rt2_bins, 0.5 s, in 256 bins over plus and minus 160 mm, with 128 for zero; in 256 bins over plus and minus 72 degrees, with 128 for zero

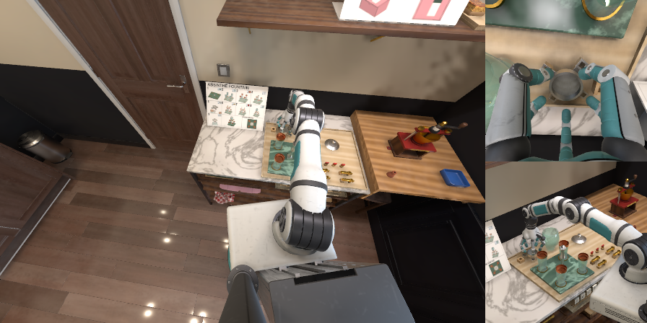R 749 -224 929, 0 0 -100, 91 41 0, 75, tips 0 -45 146, 43 -14 147, 27 37 146, -27 37 146, -44 -14 147. Base. Camera 11 177 1792, 50 -6 -86, -13 -99 0

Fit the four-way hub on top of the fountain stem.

0 128 128 110 128 128 128 142 128 131 128 123 130 127 125 125 127 131 124 127 132 130 127 128 128 128
